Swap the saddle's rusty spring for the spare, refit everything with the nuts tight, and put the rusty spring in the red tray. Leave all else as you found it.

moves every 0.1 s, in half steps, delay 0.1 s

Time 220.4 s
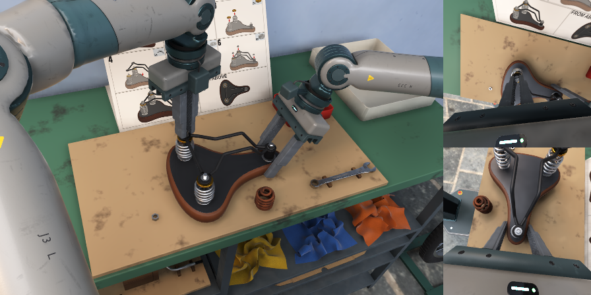C547 R535664388461591484462500593055e644600381 L491640387500600500579500561012e445560316

L500500498500638500500e483540511
L498500498500638498500
L500500498500638500500e489534509
L500500498500638500500
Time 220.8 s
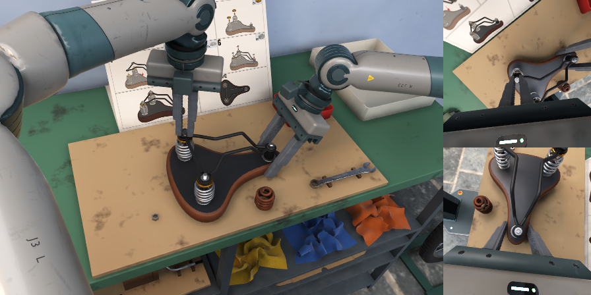C547 R535664388461591484462500593055e644600381 L491640387500600500599500483012e442566317

L500500498500638500500e493532510
L500500498500638500500
L500500496500636500500
L500500496500636500500e495530510
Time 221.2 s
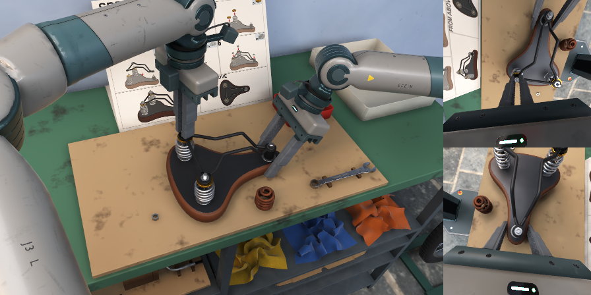C547 R535664388461591484462500593055e644600381 L491640387500600500555500416012e440571318

L500500496500636500500
L500500496500638500500
L500500496500638500500e497528510
L500500496500638500500
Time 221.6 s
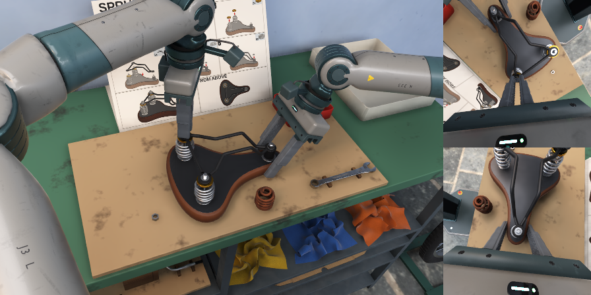C547 R535664388461591484462500593055e644600381 L491640387500600500466500406012e438577320

L500500496500638500500e499522508
L500498496498638500500
L500498496500638500500
L500498496500630500500e501520508
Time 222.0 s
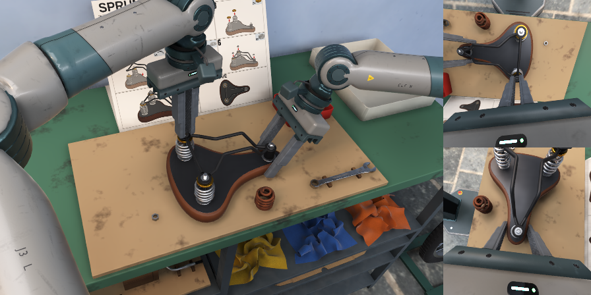C547 R535664388461591484462500593055e644600381 L491640387500600500413500451012e438580320

L500498496500592500500
hold
L500498496500516500500
hold
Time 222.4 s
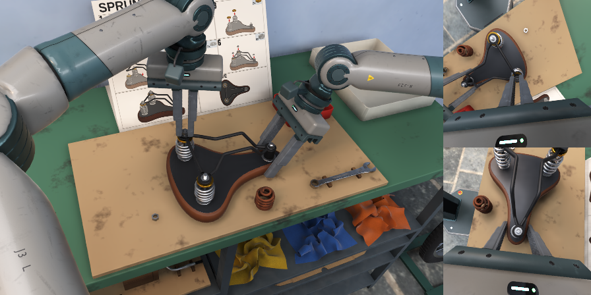C547 R535664388461591484462500593055e644600381 L491640387500600500400500499012e437582321

hold
hold
L498498498500500500510
L498498498500500500508
hold
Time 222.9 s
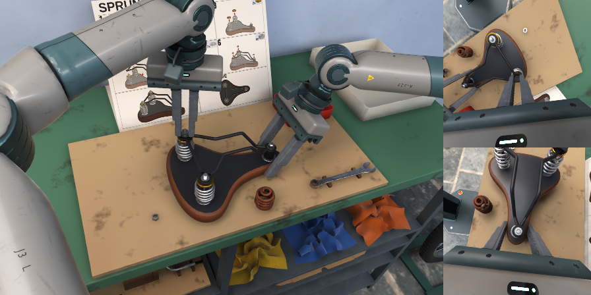C547 R535664388461591484462500593055e644600381 L491640387500600500400500500022e437582321

hold
L500498496500476500500
L500498496500432500500
L500498496500394500500e506488500
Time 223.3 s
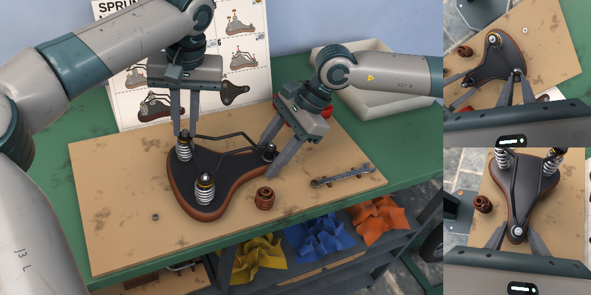C547 R535664388461591484462500593055e644600381 L491640387500600500400500497020e437582321

L498498498500374500500
L498498498500368500500e508478499
L498498498500366500500
L500498498500366500500
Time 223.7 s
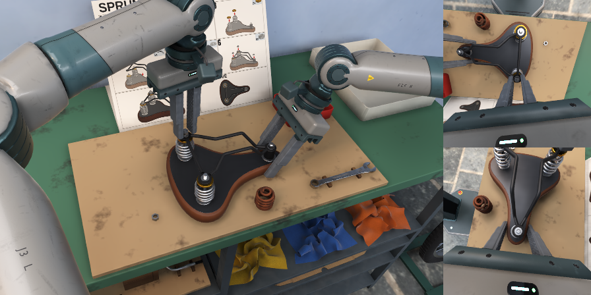C547 R535664388461591484462500593055e644600381 L491640387500600500424500435020e438579320

L498498496500364500500e506482498
L498498496500364500500
L498496498500366500500e510474497
L500498498500366500500
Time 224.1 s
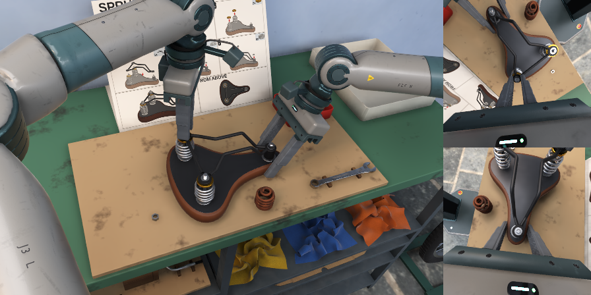C547 R535664388461591484462500593055e644600381 L491640387500600500494500400020e439575319

L500498498500366500500
L498496496500366500500e510476497
L498498496500366500500
L498496498500364500500
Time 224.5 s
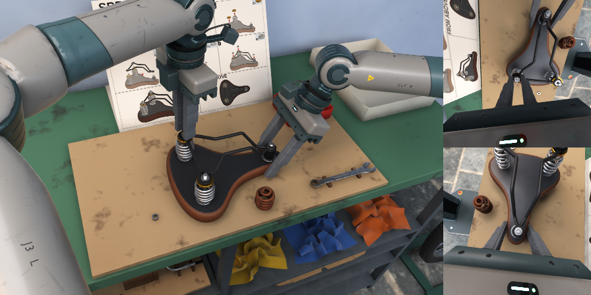C547 R535664388461591484462500593055e644600381 L491640387500600500568500427020e440571319

L500498498500364500500e514474497
L500498498500366500500
L500498496500366500500e518468495
L498498496500366500500
